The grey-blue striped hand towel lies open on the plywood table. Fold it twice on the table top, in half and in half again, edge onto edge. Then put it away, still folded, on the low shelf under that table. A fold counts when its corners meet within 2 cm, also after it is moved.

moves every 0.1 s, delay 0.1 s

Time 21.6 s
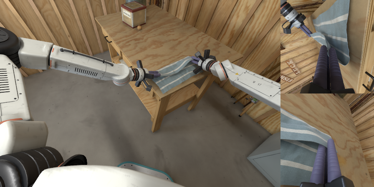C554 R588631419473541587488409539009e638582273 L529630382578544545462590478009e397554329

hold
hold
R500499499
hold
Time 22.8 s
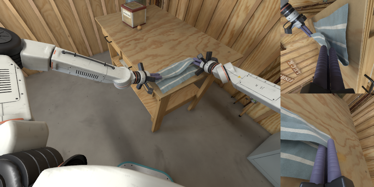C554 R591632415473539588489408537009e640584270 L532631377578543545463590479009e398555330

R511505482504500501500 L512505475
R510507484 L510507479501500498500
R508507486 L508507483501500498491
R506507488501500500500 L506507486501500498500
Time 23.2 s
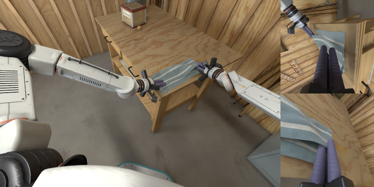C554 R595635409473535590490406534009e644590261 L537634368579540546465592480009e401559333

R504506490 L505506489501500498500
R503505492 L503505493
R502502495 L502503496501500499500
R500500498 L501501497
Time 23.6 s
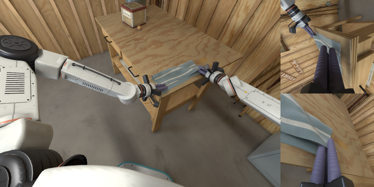C554 R598638405473534590490406533009e645593257 L539637364580538547467593481009e402564334

hold
hold
hold
hold
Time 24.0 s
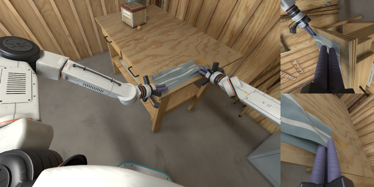C554 R598638405473534590490406533009e646593256 L539637363580537547468593481008e403565334

hold
hold
hold
hold
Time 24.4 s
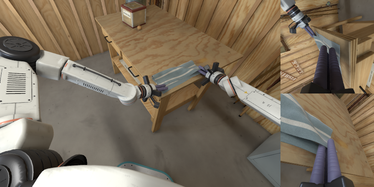C554 R598638405473534590490406533009e646593256 L539637363580537547468593481008e403565334

hold
hold
hold
hold
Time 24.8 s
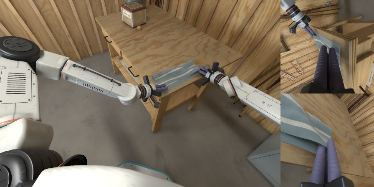C554 R598638405473534590490406533009e646593256 L539637363580537547468593481008e403565334

hold
hold
hold
hold
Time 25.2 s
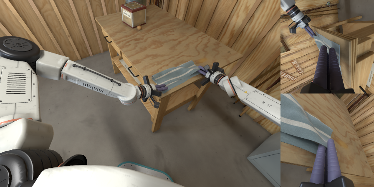C554 R598638405473534590490406533009e646593256 L539637363580537547468593481008e403565334

hold
hold
hold
hold
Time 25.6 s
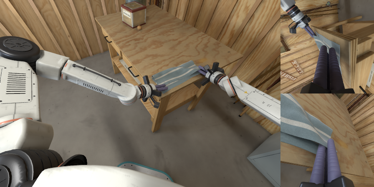C554 R598638405473534590490406533009e646593256 L539637363580537547468593481008e403565334

hold
hold
hold
L499498499500500500505
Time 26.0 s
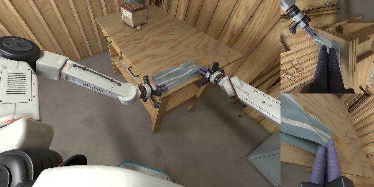C554 R598638405473534590490406533009e646593256 L539637363580537547468593481008e403565334

R499499498 L499498499500500500510
R500499498 L499497499500500500504
R500499498 L499497499500500500505
R500498498 L498497498
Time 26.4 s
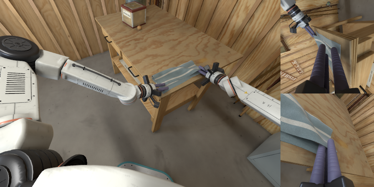C554 R598638404473534590490406533009e646593256 L539637363580537547468593481019e402564334

R500498497500500500503 L496497496500500500505
L492497494
R500498499500500500505 L488498492
R499498499 L485498491
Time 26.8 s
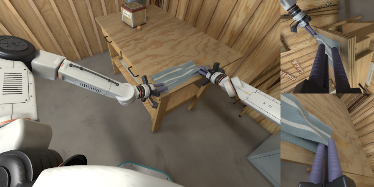C554 R598638404473534590490406533016e646592256 L536636362580538547467593481021e400564333

R499497498500500500505 L483498491
R501498495 L485496493500500501500
R503498492 L488494494499500502500
R504499488 L490492498497500504500
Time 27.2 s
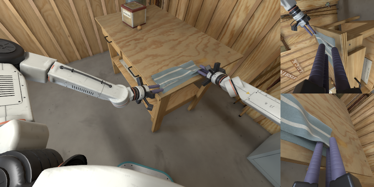C554 R599637403473534590490406533022e647592255 L530635359580539547467592481021e394563329

R505498485 L492489501497500505500
R507497483 L493488503497500505500
R507496483 L494489504495499505500
R506492486 L497489506493497505500
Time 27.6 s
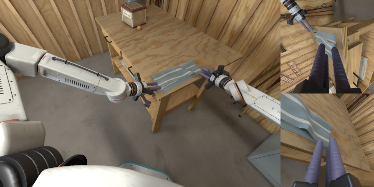C554 R602637396473534590490406533022e649591249 L526631359577546545461589476021e393553326

R505487489 L500489509490496504500
R505483491 L504489512488494502500
R505480493 L505490513486492501500
R504479494e503485495 L506490513486491501500
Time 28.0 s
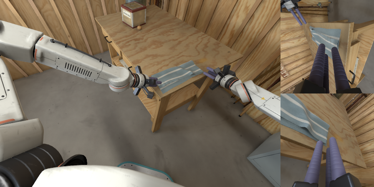C554 R604631392473534590490406533022e651586244 L527626364571556542459582459021e399539325

R504481494 L505490512487492500500
R502486495 L504492509490494500500
R501489497 L502495506494496500500
L500497503497498500500
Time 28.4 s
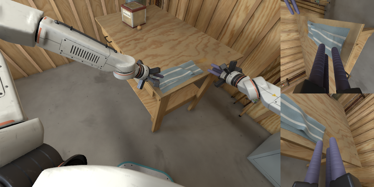C554 R606623390473534590490406533022e652580241 L530622369567564539464573442021e409525323

R499498499 L499499500
hold
hold
hold
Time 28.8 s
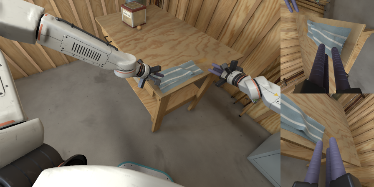C554 R606623390473534590490406533022e652579241 L530622370566564538465572440021e411523322

hold
R498498500
hold
hold
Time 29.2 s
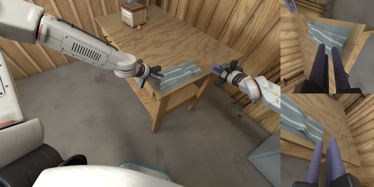C554 R606623390472534590490406533022e652579241 L530622370566564538465572440021e411523322

hold
L501500501498498499503
L503502504496496498506
L507505507493493498500
